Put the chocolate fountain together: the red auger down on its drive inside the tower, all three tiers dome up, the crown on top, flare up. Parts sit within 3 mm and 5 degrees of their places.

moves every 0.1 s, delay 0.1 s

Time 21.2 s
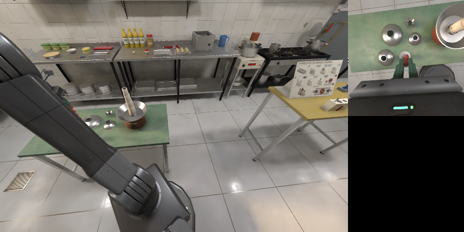C547 R350607372497595532600500510011e418523298

R536465521
R536463519500499500500
R535462518
R534460515500499500500
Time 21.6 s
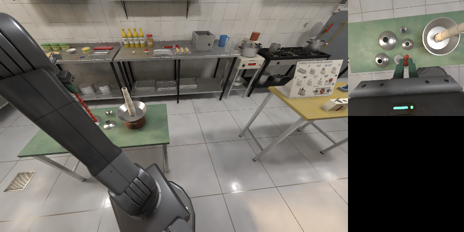C547 R364592381496595531599500511011e428518298

R533459513
R533458512501499500500
R533458511
R533459511
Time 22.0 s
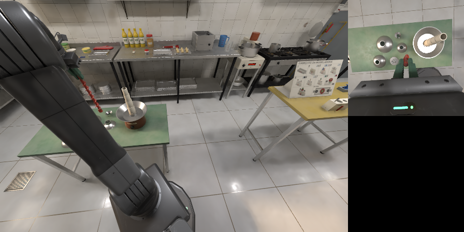C547 R378574387496595532599500513011e437515297

R534460512500499500500
R536461514
R538463515
R539468517
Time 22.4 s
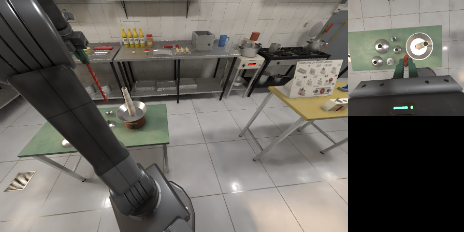C547 R393557393495595531599501514011e443513297

R540471519
R540475521
R537480521
R529487517
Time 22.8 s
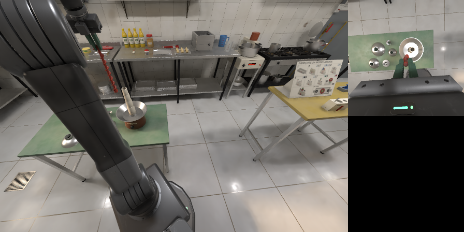C547 R410546403495595531599501514011e446514301

R519493512
R510497506
hold
hold
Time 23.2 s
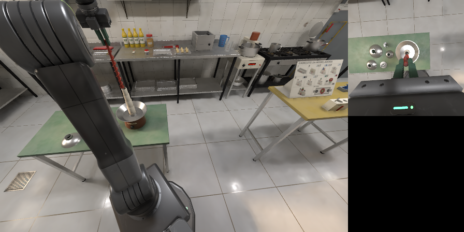C547 R417543407495595531599500514011e447515305

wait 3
R500499498
R499499497
hold
hold
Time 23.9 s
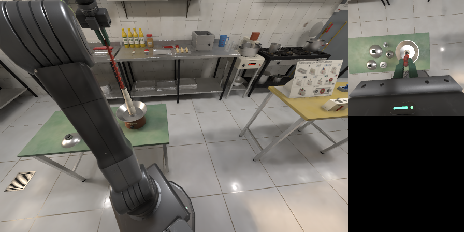C547 R417543407495595532599500514011e447515305

hold
R500500506
R499501512
R499506511
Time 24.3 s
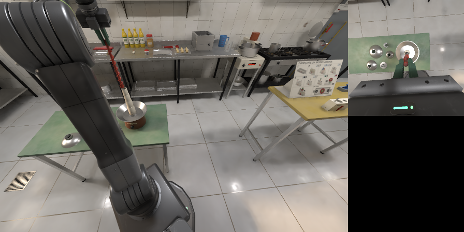C547 R416543409495595532599500514011e447515306

R499510506
R500512502
R501514500
R501517498
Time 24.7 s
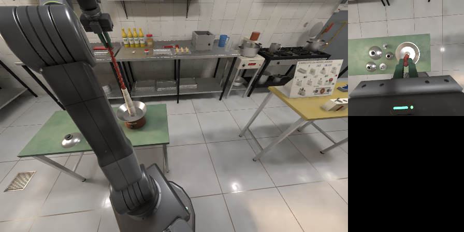C547 R416548412495595532599500514011e446516308

R500520498
R500525499
R500530499
R501533498
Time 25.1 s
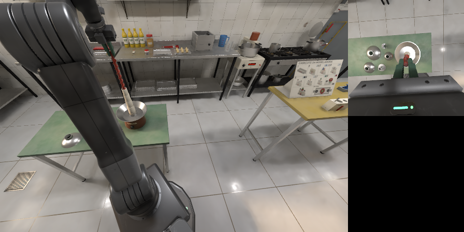C547 R416558412495595532599500514011e447515307

R501535498
R501535498
R500535499
R500534499
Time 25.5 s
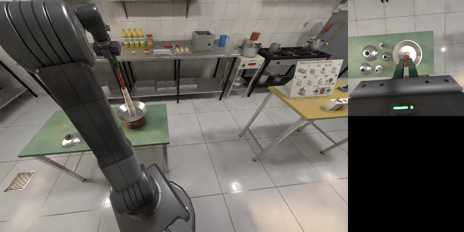C547 R416574412495595532599500514011e447515305

R500534499
R501534498
R501533498
R501531498
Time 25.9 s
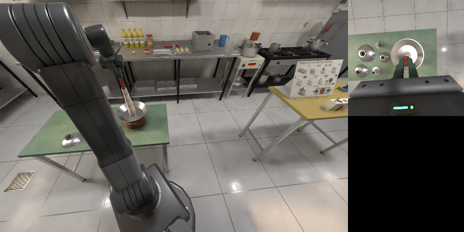C547 R416590412495595532599500514011e447515307

R500529499
R500522499
R500516498
R501512498
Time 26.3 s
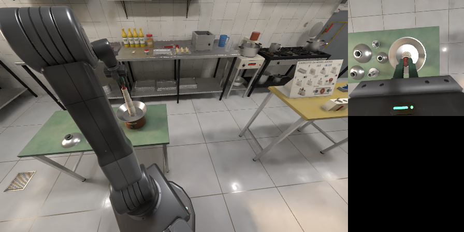C547 R416601412495595532599500514011e445517309

R501510498
R500508499
R500507499
R500504499
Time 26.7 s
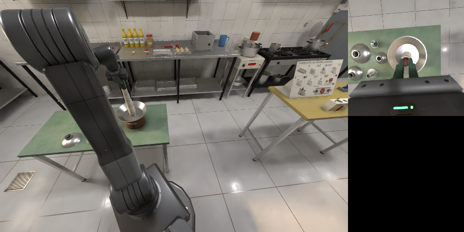C547 R416606412495595532599500514011e445517311

hold
hold
R501500499500500500521
hold
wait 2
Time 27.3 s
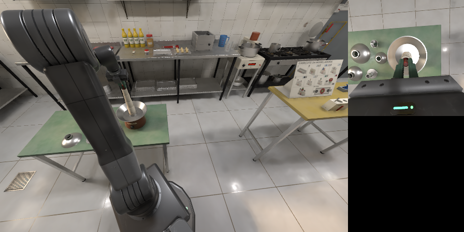C547 R416606412495595532599500514011e444517311

hold
hold
hold
hold
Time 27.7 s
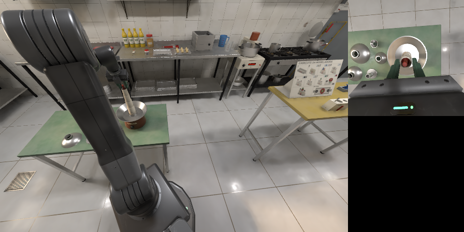C547 R416607412495595531599500514032e444517311

R500488496500500500540
R500479493500500500540
R498480488501500500540
R492489484502500500540
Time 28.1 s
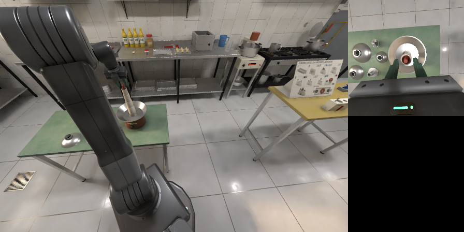C547 R416601410495595532599500514048e445516309

R481499475504499501525
R470507467505498501500
R461513469506498501500
R456518477506498501500
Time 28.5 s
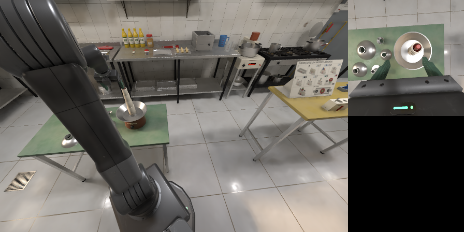C547 R406602399494593537599500515084e446514301

R453522486506498502500
R453524493507498502500
R453526498507498502500
R453527502507498502500
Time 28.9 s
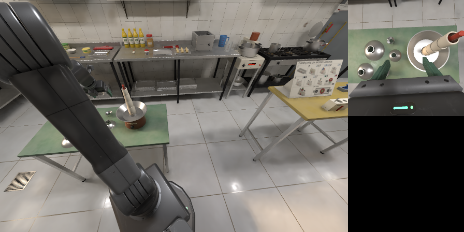C547 R386612394491588546598500518084e438515300

R454528506508498502500
R455529508508497502500
R456530509508497502500
R457530510508498502500
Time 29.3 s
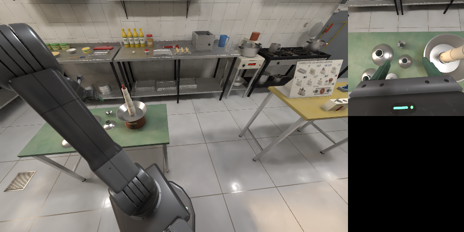C547 R366625396488583555598500522084e424522306

R457530509508498502500
R458531509508497503500
R459533507507497503500
R460534506507498502500
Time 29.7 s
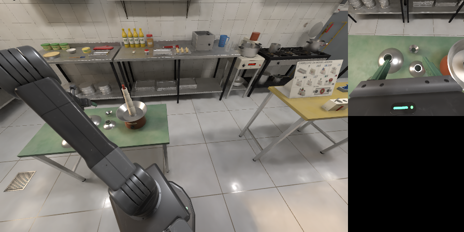C547 R347639399483575563597501525084e409534314

R460535504507498502500
R461535503507498502500
R465536501507498502500
R470535501506498502500
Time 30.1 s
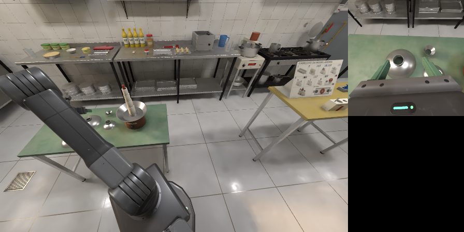C547 R329654400480569570596500527084e396549320

R480528502504498501500
R489519504503499501500
R496508503
R500502502
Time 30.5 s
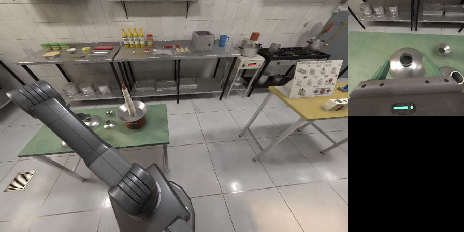C547 R321666400478564573596500529084e387562323

hold
hold
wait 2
R502499500
R502499501
